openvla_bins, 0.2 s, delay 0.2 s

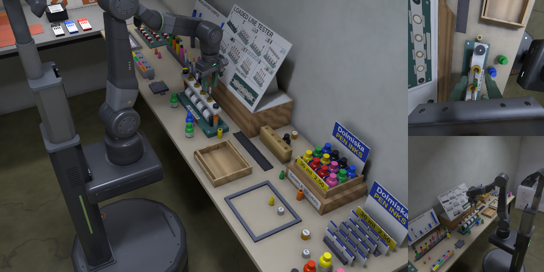R 24 -201 1586, 1 77 64, -75 43 -51, 37. Base. Camera 1088, -1 -76 -65

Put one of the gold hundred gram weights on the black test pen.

130 118 116 128 127 128 86 128 128 128
